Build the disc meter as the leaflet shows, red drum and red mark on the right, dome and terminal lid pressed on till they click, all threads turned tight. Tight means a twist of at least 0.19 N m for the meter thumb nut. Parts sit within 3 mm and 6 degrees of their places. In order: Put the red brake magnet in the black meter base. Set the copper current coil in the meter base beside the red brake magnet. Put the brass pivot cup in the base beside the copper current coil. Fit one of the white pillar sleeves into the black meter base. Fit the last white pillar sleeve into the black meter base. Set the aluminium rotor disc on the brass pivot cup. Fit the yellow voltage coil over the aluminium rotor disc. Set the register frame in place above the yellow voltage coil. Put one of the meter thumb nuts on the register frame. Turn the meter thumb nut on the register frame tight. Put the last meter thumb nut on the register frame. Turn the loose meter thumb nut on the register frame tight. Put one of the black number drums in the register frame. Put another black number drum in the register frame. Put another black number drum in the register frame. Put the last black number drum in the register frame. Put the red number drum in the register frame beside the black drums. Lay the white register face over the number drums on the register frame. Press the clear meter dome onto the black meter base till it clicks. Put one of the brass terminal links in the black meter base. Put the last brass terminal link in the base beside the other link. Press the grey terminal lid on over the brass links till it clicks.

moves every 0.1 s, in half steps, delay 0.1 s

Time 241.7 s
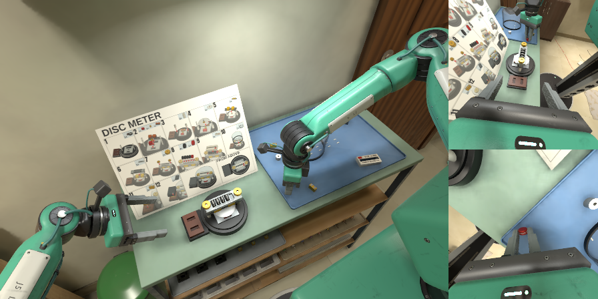C550 R534686362497599490521510597019e617597399 L447653326575557535542500409088e404610215

R502498499500500500500
hold
hold
R503478500
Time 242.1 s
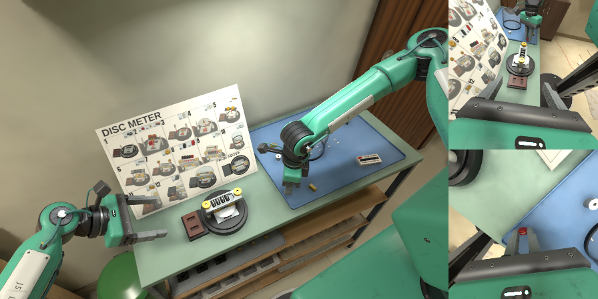C550 R534686362497599490521510597019e617597399 L447653326575557535542500409088e404610215

R502456499e503474495
R490428495501494502500e495456491
R475412490502488499500
R454418484504480499500
